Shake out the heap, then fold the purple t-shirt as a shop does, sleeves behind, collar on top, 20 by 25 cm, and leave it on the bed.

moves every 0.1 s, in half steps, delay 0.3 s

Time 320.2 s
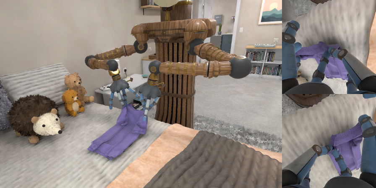C522 R464625518523596487488490401001t500502676i615500677m501523676r384500677e389563612 L501623492478596514596524489000t500511682i615500677m501492683r376500674e615554449

R514528524499470510500 L513528527494508494500
R512530526499470510500e499490488 L513530527493508493500
R512530526499472510500e502488484 L515530526494502492500
R514530524502472511500e502488477 L516532528496496491500
R514532524503470512500 L514532529493492490500
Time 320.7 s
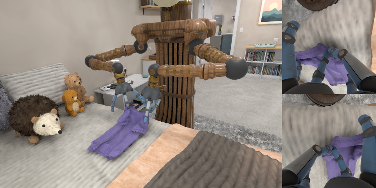C522 R467633525517598491519488403001t500502676i615500677m500523676r384500677e389563610 L505631499484598510596518478000t500511682i615500677m500492683r376500674e610556448

R514534524503470512500 L516534528493492490500
R513534523502476511500 L514536524496494491500
R512534521503482508500 L512536521497494492500
R508528516503488505500 L511530517497494495500
R508522512502492503500 L508522512498496497500
